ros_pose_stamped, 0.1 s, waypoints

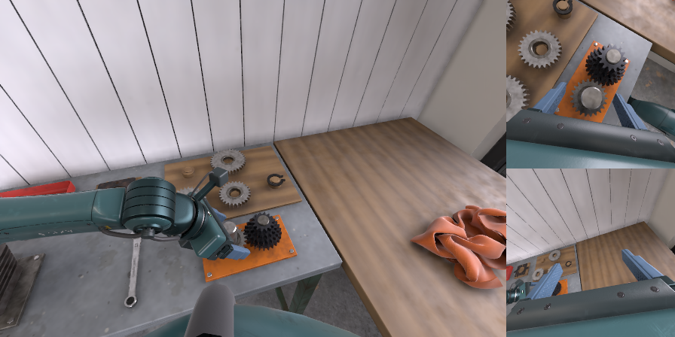R 329 -385 408, 83 9 -55, 8 -100 -4, 110. L 368 -1 54, 23 -47 -85, -90 -43 -1, 87. Base. Head -8 43. Camera 111 -11 477, 72 -10 -68, -14 -99 0
right_pose: {position: {x: 0.3292, y: -0.3845, z: 0.4082}, orientation: {x: -0.881, y: -0.023, z: -0.471, w: 0.037}}
right_gripper: {position: 0.1100}
left_pose: {position: {x: 0.3681, y: -0.0009, z: 0.0543}, orientation: {x: 0.812, y: -0.515, z: 0.234, w: 0.143}}
left_gripper: {position: 0.0868}
base: {forward: 0.0000, left: 0.0000, turn_left: 0.000}
head: {pan: -0.139, tilt: 0.751}

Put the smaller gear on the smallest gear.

right_pose: {position: {x: 0.3290, y: -0.3847, z: 0.4082}, orientation: {x: -0.881, y: -0.023, z: -0.471, w: 0.037}}
left_pose: {position: {x: 0.3787, y: -0.0017, z: 0.1013}, orientation: {x: 0.811, y: -0.516, z: 0.237, w: 0.141}}
left_gripper: {position: 0.0988}
base: {forward: 0.0002, left: -0.0006, turn_left: -0.001}
head: {pan: -0.152, tilt: 0.747}
